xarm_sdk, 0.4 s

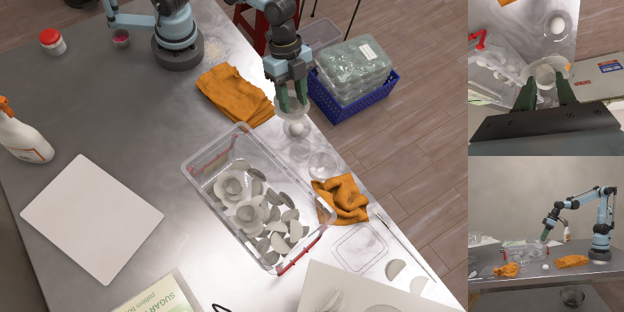R 283 326 189, 39 26 -88, -56 83 0, 37. Camera 789 219 922, -44 -2 -90, -8 100 2
arm.set_servo_cartesian([282.9, 325.7, 188.9, -179.8, 28.0, -145.7])
arm.set_gripper_position(334)

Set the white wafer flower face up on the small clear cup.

arm.set_servo_cartesian([346.4, 396.8, 143.8, -180.2, 28.0, -133.6])
arm.set_gripper_position(331)
